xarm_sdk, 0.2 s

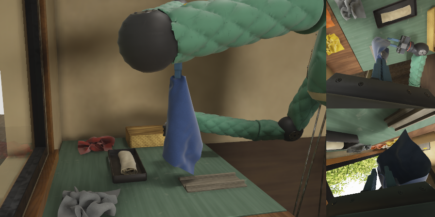R 605 229 136, -30 94 -18, -95 -31 0, 23. L 558 262 387, 0 0 -100, 31 -95 0, 3. Base. Camera -20 1178 467, 56 -81 -18, -82 -57 1
right.set_servo_cartesian([605.0, 229.1, 136.0, -179.7, 79.8, -71.8])
right.set_gripper_position(174)
left.set_servo_cartesian([557.7, 261.5, 387.4, -180.0, 0.1, 18.0])
left.set_gripper_position(19)
base.move(0.0, 0.0, 0.0)

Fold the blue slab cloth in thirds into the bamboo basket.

right.set_servo_cartesian([605.2, 229.5, 135.4, -179.6, 79.8, -71.7])
right.set_gripper_position(128)
left.set_servo_cartesian([557.6, 261.5, 387.5, -180.0, 0.1, 18.0])
left.set_gripper_position(32)
